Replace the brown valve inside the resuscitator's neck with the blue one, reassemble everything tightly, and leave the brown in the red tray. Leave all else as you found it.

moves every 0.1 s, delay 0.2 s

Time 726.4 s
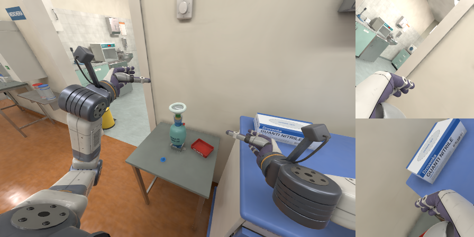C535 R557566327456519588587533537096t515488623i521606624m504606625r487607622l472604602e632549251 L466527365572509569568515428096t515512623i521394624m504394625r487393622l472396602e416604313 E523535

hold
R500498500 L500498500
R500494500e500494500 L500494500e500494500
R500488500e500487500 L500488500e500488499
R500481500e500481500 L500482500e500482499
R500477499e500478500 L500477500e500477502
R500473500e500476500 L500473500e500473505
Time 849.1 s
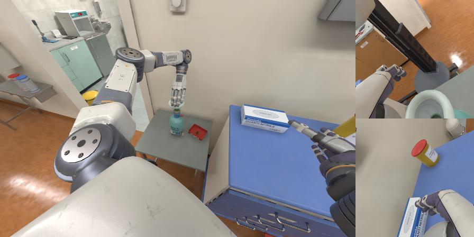C548 R592562300494519598594533499096t515488623i521606624m504606625r487607622l472604602e630544200 L501608395501600500519500598096t515537606i521370607m504369608r487369604l470377586e458545360 E546548

L488473489500481495500
L485476486500481495500
L483480484500481495500
L480483482500481495500
L479486481501482495500
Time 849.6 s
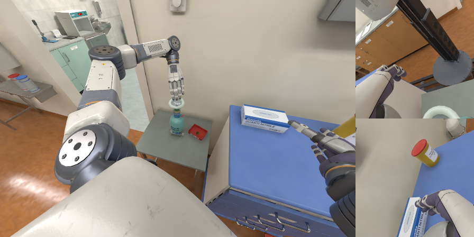C548 R592562300494519598594533499096t515488623i521606624m504606625r487607622l472604602e630544200 L496594391509600502488499599096t515537606i521370607m504369608r487369604l470377586e440543355 E546548

L478489480501482495500
L478492479501481496500
L478494478502481496500
L477496478502482496500
L478498480502485496500e469522468
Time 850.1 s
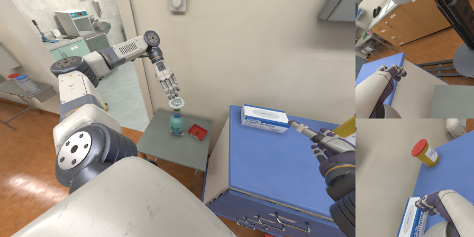C548 R592562300494519598594533499096t515488623i521606624m504606625r487607622l472604602e630544200 L486587381516598508455500589096t515537606i521370607m504369608r487369604l470377586e416548343 E546548

L482499483501489497500e477522473
L489500489501494499500e487513484
L496500496500498500500
hold
hold
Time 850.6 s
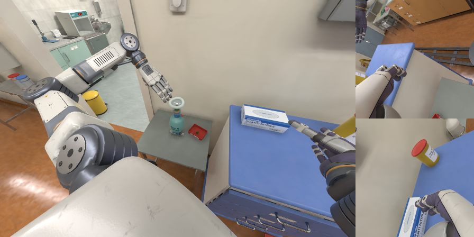C547 R592561300494519598594533499096t515488623i521606624m504606625r487607622l472604602e631543200 L476585372518597516435500576096t515537606i521370607m504369608r488369604l470377586e402557329 E546548

hold
hold
hold
L499500500
L499500500
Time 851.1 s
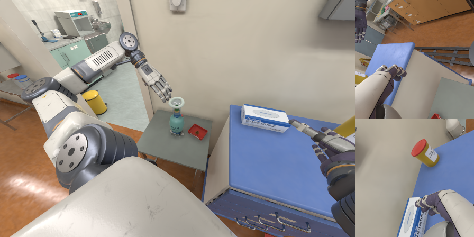C548 R592561300494519598594533499096t515488623i521606624m504606625r487607622l472604602e630543200 L476585371518597516435500576096t515537606i521370607m504369608r488369604l470377586e402557328 E546548

hold
hold
hold
hold
hold
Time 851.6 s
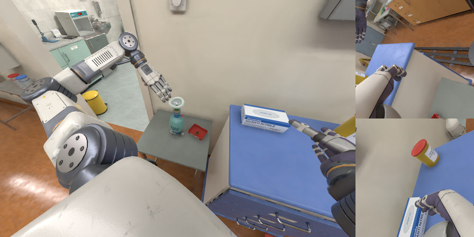C548 R592561300494519598594533499096t515488623i521606624m504606625r487607622l472604602e630543200 L476585371518597516435500576096t515537606i521370607m504369608r488369604l470377586e401557328 E546548

hold
hold
hold
hold
hold
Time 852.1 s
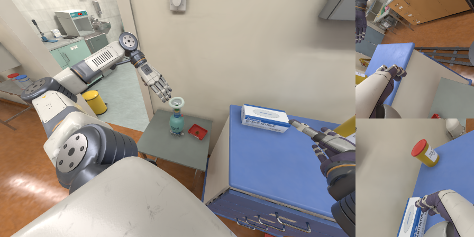C548 R592561300494519598594533499096t515488623i521606624m504606625r487607622l472604602e630543200 L476585371518597516435500576096t515537606i521370607m504369608r488369604l470377586e401557328 E546548

done
